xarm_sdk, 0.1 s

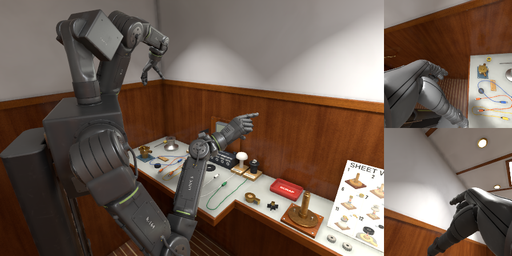R 546 -85 477, 97 11 -22, 24 -28 93, 61, tips 13 -11 103, 13 89 104, 5 36 63, -8 33 56, -18 33 50. L 335 450 592, 30 9 -95, 85 -48 22, 81, tips 13 10 103, 18 -89 104, 3 -90 105, -11 -90 102, -24 -88 86. Base. Camera 113 -640 731, 34 87 -35, 93 -37 -3
right.set_servo_cartesian([545.6, -84.7, 477.2, 103.4, -17.6, 92.6])
right.set_gripper_position(639)
right.move_thumb(12.7, -10.6, 103.2)
right.move_index(12.8, 88.8, 103.9)
right.move_middle(4.8, 36.3, 63.0)
right.move_ring(-8.5, 33.4, 56.0)
right.move_little(-18.1, 33.0, 50.1)
left.set_servo_cartesian([334.8, 450.1, 592.5, 167.2, -12.7, 63.2])
left.set_gripper_position(850)
left.move_thumb(12.6, 10.3, 103.3)
left.move_index(17.8, -89.0, 104.3)
left.move_middle(3.3, -89.5, 105.3)
left.move_ring(-10.6, -90.1, 102.1)
left.move_little(-23.6, -87.9, 85.7)
base.move(0.0, 0.0, 0.0)

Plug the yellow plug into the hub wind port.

right.set_servo_cartesian([533.7, -150.1, 347.7, 131.4, -40.1, 66.3])
right.set_gripper_position(641)
right.move_thumb(12.5, -10.3, 103.3)
right.move_index(12.7, 88.9, 104.2)
right.move_middle(4.7, 36.3, 62.9)
right.move_ring(-8.5, 33.4, 56.1)
right.move_little(-17.2, 32.2, 50.5)
left.set_servo_cartesian([335.0, 450.0, 592.6, 167.1, -12.8, 63.2])
